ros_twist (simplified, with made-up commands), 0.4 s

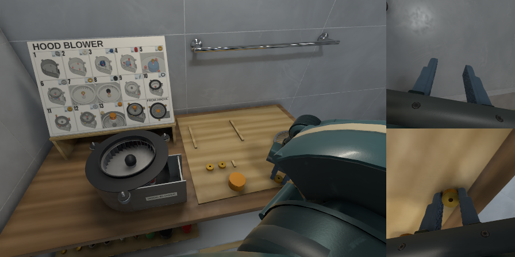R 172 -482 824, 0 0 -100, -96 -27 0, 25. L -144 375 396, -42 -10 -90, -75 59 29, 41. Base. Head -40 40. Camera 95 -54 1313, 59 -49 -64, -64 -77 0

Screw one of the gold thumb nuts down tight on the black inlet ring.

right_twist: {linear: {x: 0.075, y: 0.084, z: 0.096}, angular: {x: 0.00, y: 0.00, z: 0.28}}
right_gripper: {position: 0.014}
left_twist: {linear: {x: 0.000, y: 0.000, z: 0.000}, angular: {x: 0.00, y: 0.00, z: 0.00}}
left_gripper: {position: 0.041}
cmd_vel: {linear: {x: 0.000, y: 0.000}, angular: {z: 0.000}}
head: {pan: 0.00, tilt: 0.00}
